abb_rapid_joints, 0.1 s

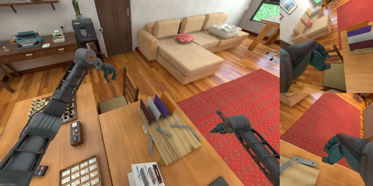R joints 61 38 -70 62 -127 70 -102, 669 -332 125, -12 30 -95, 62 -72 -31, 22, tips 15 29 124, 23 66 126, 6 66 126, -10 40 66. L joints 55 41 -22 72 55 -86 -12, 665 407 344, -9 1 -100, -95 31 8, 20, tips 15 -30 125, 24 -64 125, 6 -65 125, -10 -40 66. Torso joints 456. Base. Camera 233 28 818, 62 24 -75, 36 -93 0
T_ROB_R: MoveAbsJ [61.4,38.2,-70.4,62.2,-127.4,70.3,-102.1], vmax, fine, tool0;
T_ROB_R: g_MoveTo 22.0;
T_ROB_R: Set_thumb [15.1,28.7,124.1];
T_ROB_R: Set_index [23.4,65.7,125.6];
T_ROB_R: Set_middle [6.3,65.7,125.6];
T_ROB_R: Set_ring [-10.4,39.8,66.0];
T_ROB_L: MoveAbsJ [54.9,40.7,-21.7,71.7,55.2,-85.8,-12.1], vmax, fine, tool0;
T_ROB_L: g_MoveTo 20.0;
T_ROB_L: Set_thumb [15.0,-29.6,124.6];
T_ROB_L: Set_index [23.9,-64.5,125.1];
T_ROB_L: Set_middle [6.4,-64.8,124.7];
T_ROB_L: Set_ring [-9.9,-40.3,65.9];
Set_torso [455.5];
Set_base [0.0,0.0,0.0];

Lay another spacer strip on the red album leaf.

T_ROB_R: MoveAbsJ [61.3,32.8,-73.8,58.9,-130.8,67.8,-105.4], vmax, fine, tool0;
T_ROB_R: g_MoveTo 22.2;
T_ROB_R: Set_thumb [15.2,28.5,124.1];
T_ROB_R: Set_middle [6.2,64.9,125.6];
T_ROB_R: Set_ring [-10.4,39.8,66.1];
T_ROB_L: MoveAbsJ [54.8,40.7,-21.7,71.8,55.2,-85.7,-12.1], vmax, fine, tool0;
T_ROB_L: Set_thumb [14.9,-29.8,124.7];
T_ROB_L: Set_index [24.4,-64.8,125.1];
T_ROB_L: Set_middle [6.3,-64.8,124.7];
T_ROB_L: Set_ring [-9.9,-40.3,66.0];
